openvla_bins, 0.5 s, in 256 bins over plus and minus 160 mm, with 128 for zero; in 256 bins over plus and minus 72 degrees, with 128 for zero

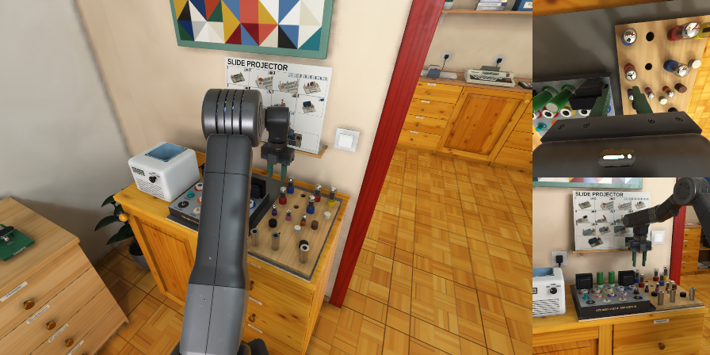R 39 -6 932, 0 81 58, 89 27 -37, 40. Base. Camera 689, 0 -81 -58

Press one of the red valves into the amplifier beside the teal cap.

147 147 141 128 128 128 93 128 128 128
